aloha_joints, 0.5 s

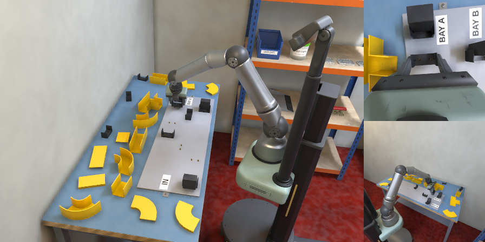R joints -13 30 -13 98 -24 47 -92, 598 -60 49, 15 -40 -91, -94 -34 0, 62. Torso joints 398. Base. Camera -139 1255 980, 39 -72 -58, -87 -49 3
[-0.231, 0.521, -0.234, 1.719, -0.417, 0.817, -1.614, 0.57, 0.398, 0.000, 0.000, 0.000]

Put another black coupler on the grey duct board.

[-0.231, 0.540, -0.234, 1.729, -0.417, 0.788, -1.593, 0.49, 0.398, 0.000, 0.000, 0.000]
